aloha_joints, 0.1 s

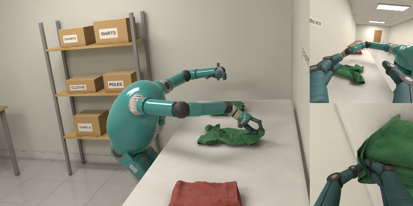R joints 113 54 -85 80 -137 53 89, 788 -164 82, 81 -2 -59, -56 26 -79, 0, tips 0 -3 142, 12 7 145, -12 7 145. L joints 53 94 -16 94 3 73 -173, 475 250 307, -1 -100 3, -100 1 1, 99, tips 0 59 146, 12 -57 147, -12 -58 147. Torso joints 360. Base. Camera 869 -2011 809, -34 90 -27, 94 33 -11
[0.933, 1.638, -0.273, 1.636, 0.045, 1.265, -3.014, 0.79, 0.000, 0.059, 0.146, 0.012, -0.057, 0.147, -0.012, -0.058, 0.147, 1.964, 0.945, -1.489, 1.396, -2.398, 0.921, 1.554, 0.00, 0.000, -0.003, 0.142, 0.012, 0.007, 0.145, -0.012, 0.007, 0.145, 0.360, 0.000, 0.000, 0.000]

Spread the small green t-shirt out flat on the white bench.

[0.932, 1.639, -0.272, 1.637, 0.046, 1.265, -3.014, 0.79, 0.000, 0.059, 0.145, 0.012, -0.058, 0.147, -0.012, -0.058, 0.146, 1.956, 0.927, -1.489, 1.360, -2.402, 0.902, 1.546, 0.00, 0.000, 0.014, 0.132, 0.012, -0.010, 0.136, -0.012, -0.010, 0.137, 0.360, 0.000, 0.000, 0.000]
